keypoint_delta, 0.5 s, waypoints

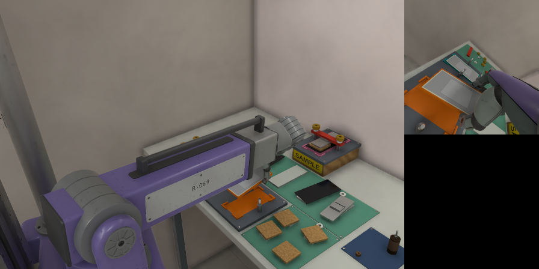R 125 683 914, 0 100 1, -56 -1 83, 62, tips 15 13 122, 24 90 123, 7 90 123, -8 29 66, -17 31 59. Base. Camera 766, -3 50 87, 100 7 0

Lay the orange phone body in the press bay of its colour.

R497535472491498508508500484t504541486i498479500m499477496r500500497l501500500
